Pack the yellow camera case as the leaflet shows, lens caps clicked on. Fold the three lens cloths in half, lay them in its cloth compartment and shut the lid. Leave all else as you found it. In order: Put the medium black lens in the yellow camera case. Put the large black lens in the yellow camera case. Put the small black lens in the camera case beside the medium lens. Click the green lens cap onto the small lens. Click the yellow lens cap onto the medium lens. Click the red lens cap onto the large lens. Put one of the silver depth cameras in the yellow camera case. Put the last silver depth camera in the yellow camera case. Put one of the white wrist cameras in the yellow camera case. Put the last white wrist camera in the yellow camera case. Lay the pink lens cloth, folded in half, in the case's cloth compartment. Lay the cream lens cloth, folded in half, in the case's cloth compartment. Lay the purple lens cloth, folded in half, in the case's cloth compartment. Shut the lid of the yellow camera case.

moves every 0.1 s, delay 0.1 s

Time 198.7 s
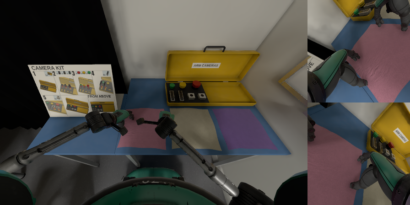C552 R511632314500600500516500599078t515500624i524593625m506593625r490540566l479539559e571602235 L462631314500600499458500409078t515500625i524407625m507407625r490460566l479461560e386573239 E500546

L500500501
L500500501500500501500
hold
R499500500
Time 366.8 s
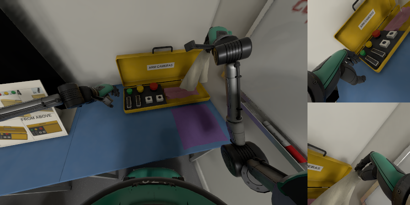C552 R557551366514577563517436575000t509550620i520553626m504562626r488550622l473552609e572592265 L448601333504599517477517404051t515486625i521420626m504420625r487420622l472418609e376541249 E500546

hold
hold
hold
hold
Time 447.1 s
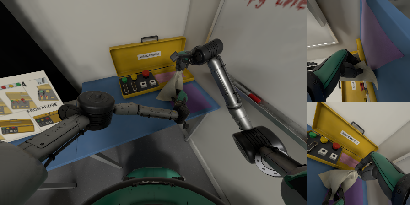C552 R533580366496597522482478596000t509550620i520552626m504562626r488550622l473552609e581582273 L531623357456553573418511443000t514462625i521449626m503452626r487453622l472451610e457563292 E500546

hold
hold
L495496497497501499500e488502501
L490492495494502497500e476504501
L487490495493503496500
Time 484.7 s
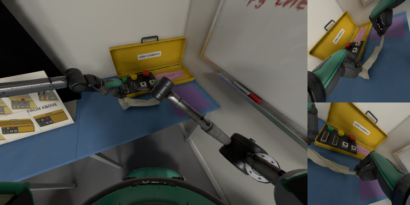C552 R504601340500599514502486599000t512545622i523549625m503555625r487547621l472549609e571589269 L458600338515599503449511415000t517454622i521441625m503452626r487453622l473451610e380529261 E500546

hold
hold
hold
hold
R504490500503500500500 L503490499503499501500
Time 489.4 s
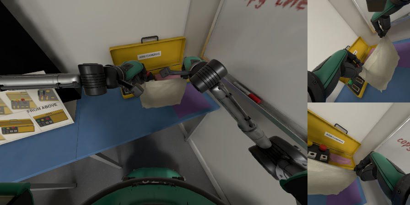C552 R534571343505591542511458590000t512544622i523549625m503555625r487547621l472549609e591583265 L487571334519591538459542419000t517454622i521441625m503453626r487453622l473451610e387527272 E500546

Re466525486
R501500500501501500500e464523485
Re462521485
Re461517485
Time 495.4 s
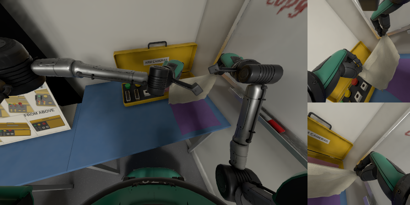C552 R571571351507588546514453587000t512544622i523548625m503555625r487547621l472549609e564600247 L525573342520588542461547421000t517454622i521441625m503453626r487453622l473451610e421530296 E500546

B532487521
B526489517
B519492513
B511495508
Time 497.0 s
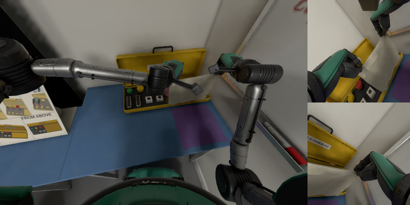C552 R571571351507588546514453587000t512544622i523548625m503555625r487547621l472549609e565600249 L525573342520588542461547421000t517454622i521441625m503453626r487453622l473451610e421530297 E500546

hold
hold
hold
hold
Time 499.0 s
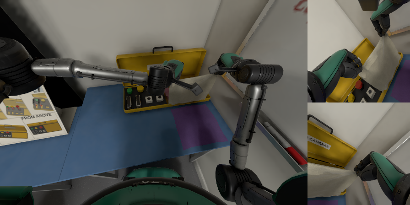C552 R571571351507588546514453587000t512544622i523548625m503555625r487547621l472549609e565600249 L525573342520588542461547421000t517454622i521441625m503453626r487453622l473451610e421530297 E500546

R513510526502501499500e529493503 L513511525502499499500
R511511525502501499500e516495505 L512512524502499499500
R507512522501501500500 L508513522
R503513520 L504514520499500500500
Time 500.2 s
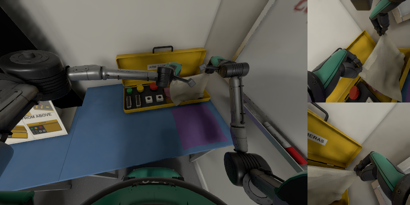C552 R576587374507590542516457589000t512544622i523548625m503555625r487547621l472549609e573595259 L530591365518590539462543418000t517454622i521441625m503453626r487453622l473451610e433537300 E500546

R497515518496500500500 L497515517496500501500
R497515518496500501500 L497515519496500502500
R496515518497500501500 L497515518497500502500e513501501
R496516518497500501500e502491513 L497515517497500501500e513501501
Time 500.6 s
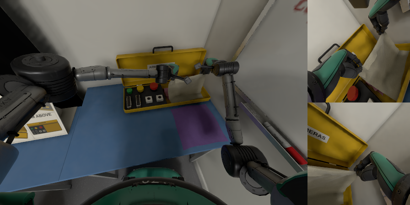C552 R575595382506593536516464592000t512544622i523548625m503555625r487547621l472549609e571591266 L528598373516593533460537416000t517454622i521441625m503453626r487453622l473451610e438539300 E500546

R497516516497500500500e508490512 L497515516497500501500i500511496
R498517515498501500500e505492511 L497517516498500501500
R498517515498500501500 L498517515498500501500
R497518514498500501500 L497518514498500501500
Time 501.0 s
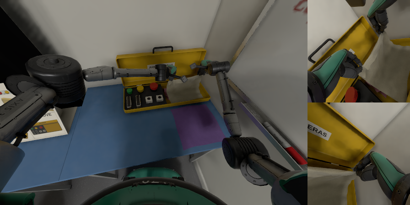C552 R573602388506594532517467593000t512545622i523548625m503555625r487547621l472549609e572589269 L527605379514594530460533415000t517454622i521441626m503453626r487453622l473451610e442541300 E500546

R497518514498500501500 L497517514498500501500
R497516513498500500500 L498516513
R498510508 L499510508499500501500
hold
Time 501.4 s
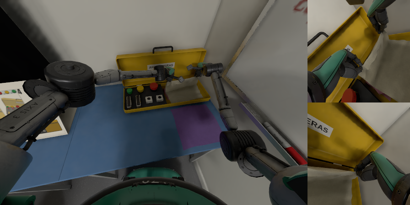C552 R572609394505596529517471594000t512545622i523548625m503555625r487547621l472549609e570585274 L526612385513595527459530414000t518454622i522441626m503453626r487453622l473451610e449544300 E500546

hold
R500499499
hold
hold
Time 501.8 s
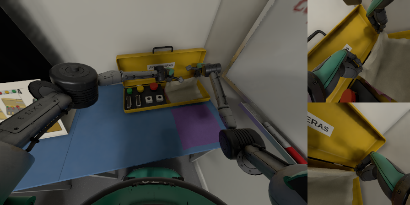C552 R572610395505596529517471594000t512545622i523548625m503555625r487547621l472549609e570585275 L526613386512596526459529414000t518454622i522441626m503453626r487453622l473451610e450545299 E500546

hold
R501504497498500501500 L501503497498500501500
R502508494495500501500 L502507493496500502500
R503510492494500501500 L503508490495500502500
R503509491494500501500 L503508490495500503500
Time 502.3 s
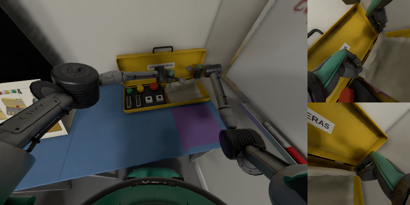C552 R573613393504597524517475595000t512545622i523548625m503555625r487547621l472549609e570585275 L526615384511597523459525413000t518454622i522441626m503453626r487453622l473451610e451545299 E500546

R503508490494500501500 L503507488495500503500
R502508488494500501500 L504506487494500502500e504496501
R503508487495500501500 L504505486494500502500
R503507486495500501500 L504504486495500503500
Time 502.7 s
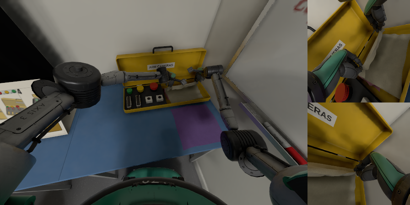C552 R573616388503599516517483597000t512545622i523548625m503555625r487547621l472549609e571586274 L528618378508599515458517411000t518454622i522441625m503453626r487453622l473451610e452544299 E500546

R504506486494500501500 L504504485495500503500
R504506485494500501500 L504503484495500502500
R504506485494500501500 L504503484495500502500
R503505485494500501500 L504502483495500503500
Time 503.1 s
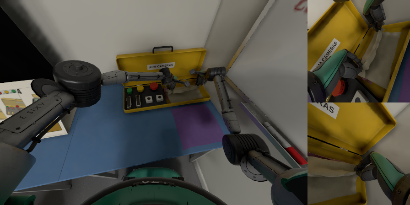C552 R575619382502600509517491598000t512545622i523548625m503555625r487547621l472549609e573587271 L529620372504600508458509410000t518454622i522441625m503453626r487453622l473451610e453544299 E500546

R503504485494500501500 L504502483495500503500
R504504484495500501500 L504502483495500503500
R504504484495500501500 L504502483494500502500
R504504484495500501500 L505501484495500502500e503496500
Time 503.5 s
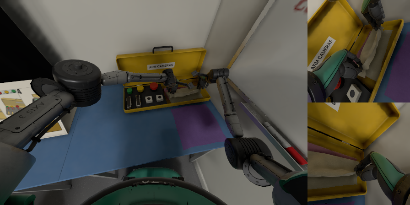C552 R577621375500600501517499598000t512545622i523548625m503555625r487547621l472549609e574589268 L531621365500600501457501409000t518454622i522441625m503453626r487453622l473451610e453543299 E500546

R502502490496500501500 L503500490
L501499496499500501500
hold
hold
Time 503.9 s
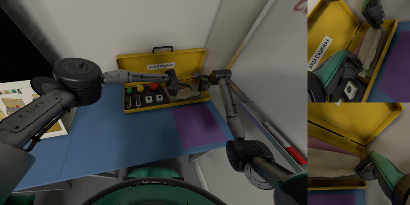C552 R577622372499600496517504598000t512545622i523548625m503555625r487547621l472549609e575590267 L532621361498600497458497409000t518454622i522441625m503453626r487453622l473451610e454542300 E500546

hold
hold
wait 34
R500503500501501500500 L501504500
R500507501501502499500 L501508501501500499500
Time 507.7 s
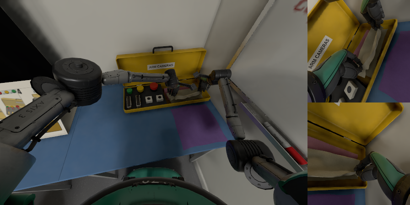C552 R577622372499600496517504598000t512545622i523548625m503555625r487547621l472549609e575589267 L532621361498600497458497410000t518454622i522441625m503453626r487453622l473451610e454542300 E500546

R500510501501503499500 L501510502e501513497
R500509502501502500500 L501508503e501514497
R501508502501502500500 L501508503501500500500e502512497
R501506503501502500500 L501507503e502510497
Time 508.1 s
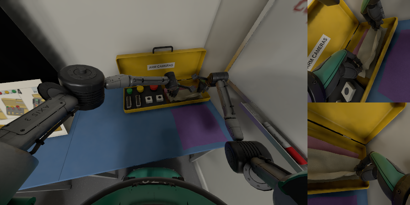C552 R577626372500600498521502598000t512545622i523548625m503555625r487547621l472549609e574590266 L532625362499600498458498409000t518454622i522441625m503453626r487453622l473451610e455546299 E500546

R500505503501502500500 L500505504501500499500e501509497
R499505504501502500500 L499505504501500499500e501509497
R500506504 L499505504e502508497
R500506503501501499500 L500506503501500500500e503508497
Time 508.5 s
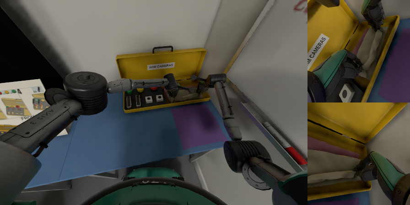C552 R577628374499600499523501597000t512545622i523549625m503555625r487547621l472549609e573590267 L532628364500600499457499410000t518454622i522441625m503453626r487453622l473451610e455550297 E500546

R500503502 L500503503
hold
hold
hold
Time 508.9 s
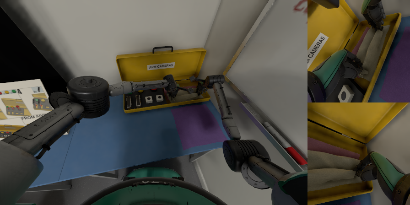C552 R578630375500600500524500597000t512545622i523549625m503555625r487547621l472549609e573590267 L532629365500600500457500410000t518454622i522441625m503453626r487453622l473451610e456553297 E500546

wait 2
R499500502 L500499503
R499499505 L499499505e502505498
R498499507 L499499506e502506498
R498498507 L498499507e503505498
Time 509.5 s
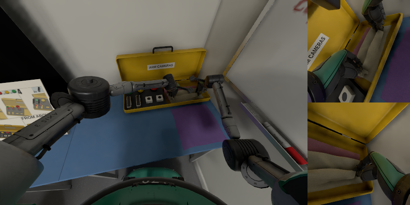C552 R577630376500600500524500597000t512545622i523549625m503555625r487547621l472549609e573590268 L532629366500600500457500410000t518454622i522441625m503453626r487453622l473451610e457553296 E500546

R498499507 L498499507e504504498
R499498507 L498499507e504504497
R499498506 L498499507e504504498
R498498505 L499499506e504504498
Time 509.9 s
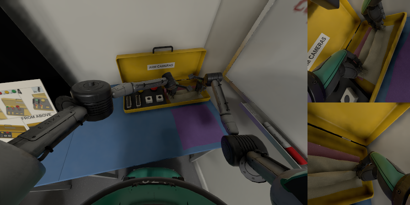C552 R577630379500600500524500597000t512545622i523548625m503555625r487547621l472549609e572588271 L531629369500600500457500410000t518454622i522441625m503453626r487453622l473451610e458555295 E500546

R499499504 L500499503
L500499501
hold
hold
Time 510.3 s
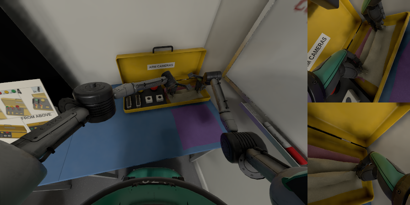C552 R576629380500600500524500597000t512545622i523548625m503555625r487547621l472549609e571587272 L531628371500600500457500409000t518454622i522441625m503453626r487453622l473451610e459556295 E500546

hold
R500500499t505514495 L500500499i499510496
R500500498t504505498i498497498m501500499r500506501l498506501 L500500498t499499499i499504498m501498499r499493501l498494501
R500500498t503488501i499511501m501510500r499515501l498514502 L501500497t498515502i499492500m500481502r499483501l497482501
R500500498t503477502i499521501m501514499r499522500l499521501 L501500497t497527503i499485500m500471502r500475500l499475500
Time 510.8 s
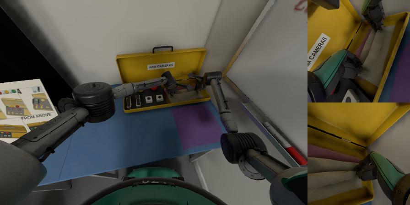C552 R576629380500600500524500597000t512545622i523549625m504557625r487550622l471552609e571587272 L531628370500600501457500409000t518454621i521440625m504451626r487450622l472448610e459556295 E500546

R500500498t505474503i499525500m500515500r500516500l501520499 Lt497528502i500484500m500477500r501482500l501481499
R500500498t502483501i499518499m500510500r501509499l502513499 L500500498t499517501m500487498r502491499
R500500498t500493500i499508499r501507500l502507499 L501500497i500496500r501493499l501494499
R501500498t500499500i500501500 L501500497
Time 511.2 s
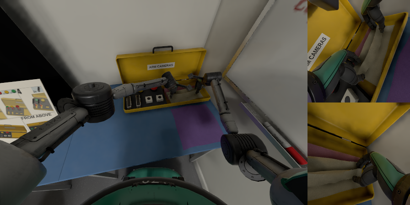C552 R576629379500600500524500597038t516520624i521573625m504572625r487569622l472574610e571587271 L531628369500600501457500409041t515481624i521425625m504425626r488429622l472426610e458556295 E500546

R501500498 L501500497
R500500497t500501500 L500500497
L500501498
R500500498 L500501498
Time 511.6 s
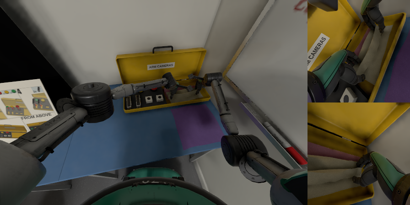C552 R576630378500600500524500597038t515520624i521573626m504573625r487574622l473576609e572588270 L532629368500600501457500409043t515482624i521424625m504424625r488424621l472422609e458556295 E500546

R501500498 L501500497
R501501498 L501500497
R500500498 L501500497
R500500498
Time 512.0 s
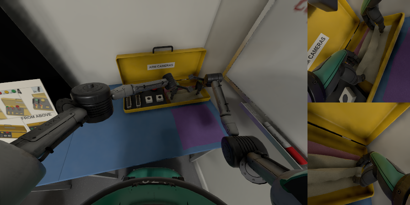C552 R577630378500600500524500597038t515520624i521573626m504573625r487574622l473576609e572588270 L532629367500600501457500409043t515482624i521424625m504424625r488424621l472422609e457557295 E500546

L500500498
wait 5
R499499500
hold
hold
hold
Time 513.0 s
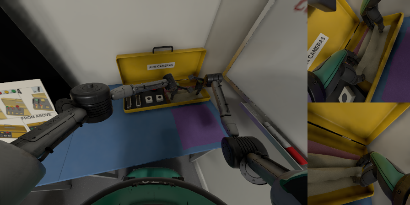C552 R576630377500600500524500597038t515520624i521573626m504573625r487574622l473576609e572589269 L532629366500600500457500409043t515482624i521424625m504424625r488424621l472422609e457557295 E500546

R498499501500499500500t500505500i500494500m500495500r500495500l500495500 L500499502500499500500t500494500i500505500m500506500r500505500l500506500
R497499502500498500500t500510500m500490500l500490500 L500499503500498499500t500488500i500511500m500511500r500511500l500511500
R497499502500497500500t500506500i500494499m500496500r500494500l500496500 L500499503500498499500t500491500i500509500m500509500r500508500l500508500
R497499502500497500500t500504500i500494500m500495500r500494500l500495500 L500500504500497500500t500494499i500503499m500501499r500506500l500505500
R497498503500497501500t500499500i500498500m499500500r500493500l500496500 L500499504501497500500t501500500i500502500m500502500r500501500l500502500
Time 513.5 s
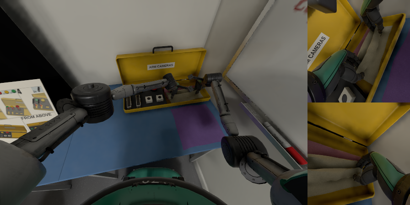C552 R575630378500600500522500598024t515528624i521568626m504566625r487569622l473568609e572588270 L532629367501600500459501409025t515473624i521433625m504433625r488432621l472431609e458557295 E500546

R497498503500497501500t500505499i499497500m500498500r500494500l500494500 L501499503501498500500t500501500i500501500m500501500r500505500l500504500
R497499502500497500500t499501500m500498500r500499500l500499500 L500499503501498500500t501494499i500505500m500504500r500505500l500505500
R496499502t500503499i500497499m500499500r500498500l500497500 L500499503500497500500t500499500i500501500m500502500r500501500l500501500
R497498503500498500500t501509497i500493498m500497499r500497500l500497500 L500499503500497500500t500498500i500501500r500502500l500502500
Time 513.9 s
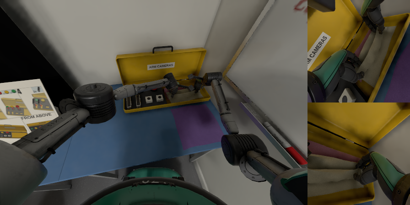C552 R574629379500600500517500598019t515530624i521564625m504565625r487562622l473564609e572588271 L532629369500600501463501407022t515472624i521435625m504435625r488437621l472435609e460557295 E500546

R497499503500497500500t500501500i500499500m500499500r500499500l500499500 L501499503t500492498i500504499m500503499r500503500l500503500
R498501501t500505499i500498500m500498500r500497500l500498500 L501501502501499500500t499500500i500501500m500501500r500499500l500499500
R499504500t500509498i500496499m500497499l500498500 L500503501t500493498i500504499m500502499r500498500
R500505500t499497501i500503500m500501500r500503500l500503500 L499505500t500505502i500498501m500499501
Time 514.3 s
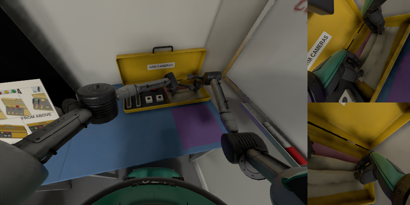C552 R573629380500600500514500599013t516534623i521561625m504563625r487561622l472563609e572587272 L533629370500600502465502406013t516466623i521439625m504437625r488439621l472437609e462557294 E500546

R500505500i500504501 L500504500t500503501
R500503500m500502501 L500503500
Rt500496501 L500501500
hold
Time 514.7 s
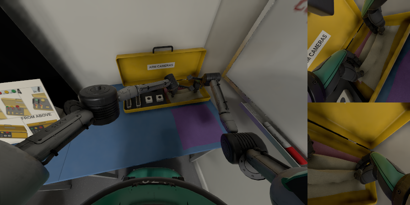C552 R573631380500600500514500599016t515532624i521563625m504563625r487563622l472565609e572587272 L533631370500600502465502406018t515469624i521437626m504436625r488436621l472434609e462557294 E500546

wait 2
R500501500 L500501500
R500502499t500497500i500503500m500503500r500503500l500503500 L500502500t500503500i500497500m500497500r500497500l500497500
Rr500504500l500504500 L500501499
Rr500503500l500503500 L500500499
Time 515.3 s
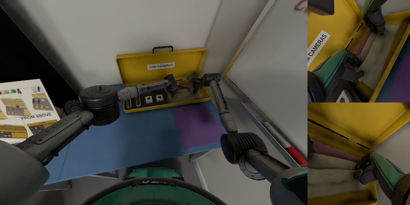C552 R573632380500600500514500599019t515530624i521563625m504564625r487564622l472566609e571587272 L533631370500600502466502406019t515470624i521436626m504436625r488436621l472434609e463558293 E500546

Rt500495500i500505500m500505500r500505500l500505500 L500500499t500504500i500496500m500495500r500496500l500496500
R499500499t500497500i500503500m500503500r500502500l500502500 Lt500503500i500498500m501496500r500498500l500498500
Rt500493500i500507500m500507500r500506500l500506500 L500500499501500499500t500505500i500495500m501493500r500495500l500495500
Rt500498500i500502500m500502500r500502500l500502500 Lt500502500i500498500r500498500l500498500
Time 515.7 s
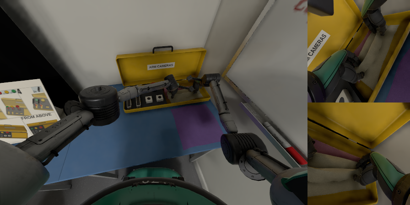C552 R573632380500600500514500599028t515525624i521568625m504569625r487569622l472571609e571587272 L533631370500600502466502406028t515474624i521432626m504431625r488431621l472429609e463558293 E500546

R500499499t500493500i500507500m500507500r500507500l500507500 L500500499t500506500i500494500m500494500r500494500l500494500
L501499499m499498500
R500500499
hold
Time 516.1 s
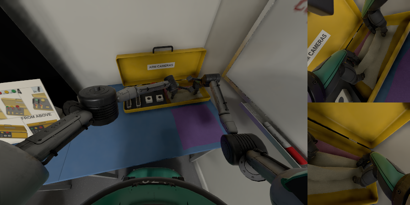C552 R573632379500600500514500599041t514519624i521575625m504575625r487575622l472577610e572588271 L533631370501600503466503406039t515479624i521427626m504425625r488426622l472424609e462558294 E500546

hold
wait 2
R500496500t501503500i500497500m500497500r500496500l500498500 L500496500t500497500i500504500m500503500r500503500l500502500
R500492501i500499500m500499500r500494500l500494500 L500493500i500502500m500501500r500507500l500506500
R500489501t501509499i500496500m500498500 L500491501499500500500t501491499i500505499m500502499l500506500
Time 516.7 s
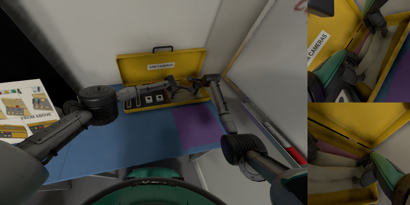C552 R573631379500600500514500599043t515518624i521576625m504576625r487576622l472578609e571588271 L533631370501600503466503406040t515481624i521426626m504426625r488425622l472423609e461558294 E500546

R500490501t500504500i500496500m500496500r500496500l500498500 L500491501t500496500i500504500m500504500r500503500l500503500
R500493504t500503500i500495500m500495500l500498500 L500493503499500501500t500497500i500505500m500505500r500502500l500503500
R500497507499500500500t500498501i500499500m500498500l500498500 L500497505t500499501l500502500
R499499509t500505500i500497500r500497500l500495500 L501498506t500498500m501500500
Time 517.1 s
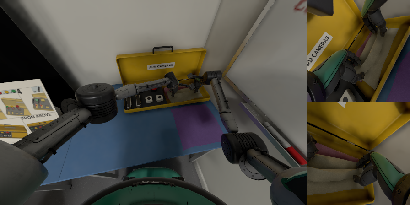C552 R573628380500600500514500599032t515524624i521571625m504571625r487570622l472573609e572587272 L533627371501600502466502406029t515475624i521431625m504430625r488431622l472429609e461556294 E500546

R499499508t500501500i500499500m500499500r500500499l500499500 L501499506499500500500t501490498i500505499m500502499
R499501505t500505499i500497500m500498500r500496500l500496500 L500501504t500499500i501500500m500501500
R499503501t500499500i500501500r500501500l500502500 L500504501i500499500
R499505499i500501500 L499506499t499505501
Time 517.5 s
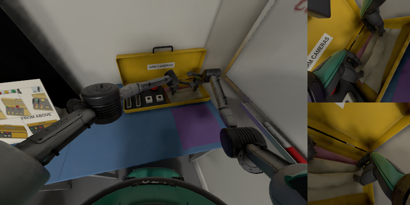C552 R573628383500600499514501599029t515526624i521569625m504570625r487568621l472570610e571584276 L533627373500600501465501406020t516469623i521436625m504433625r488432622l472430609e465556293 E500546

R500506499i500501500 L500505499
R500505500 L500505500
R500504500 L500504500
R500504500 L500503499
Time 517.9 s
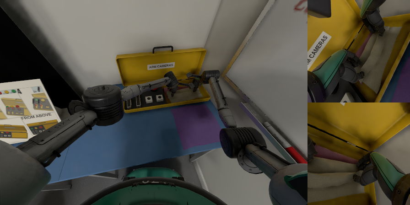C552 R572630383500600499514501599029t515525624i521569625m504569625r487569622l472572610e570584276 L533630373500600501465501406026t515473624i521433625m504433625r488432622l472430609e466557293 E500546

R500504499 L500503500
R500503499 L500503500
R500503500 L500503500
R500502500
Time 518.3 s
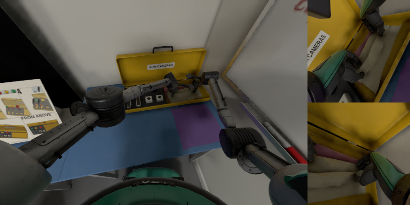C552 R572632383500600499514501599029t515525624i521569625m504569625r487569622l472572610e570585275 L533631373500600501465501406026t515474624i521433625m504433625r488432622l472430609e467557292 E500546

hold
Rt500499500
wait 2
R500501500 L500501500
R500502500 L500501500501500500500
Rt500499501 L500502500
